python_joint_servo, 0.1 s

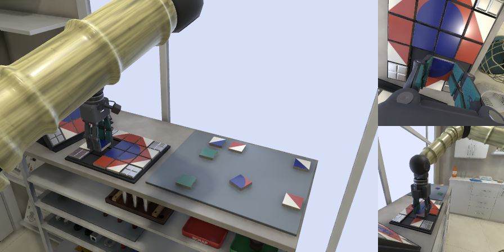R joints 115 32 43 100 -71 -56 -19, 762 -171 51, 0 0 -100, -95 30 0, 48. Torso joints 675. Camera -93 -598 630, 86 13 -50, 15 -99 1
arm.servo_j([2.013, 0.553, 0.750, 1.747, -1.240, -0.972, -0.335])
arm.gripper.move(0.048)
torso.move(0.675)

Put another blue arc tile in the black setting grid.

arm.servo_j([2.010, 0.552, 0.748, 1.746, -1.241, -0.969, -0.335])
arm.gripper.move(0.042)
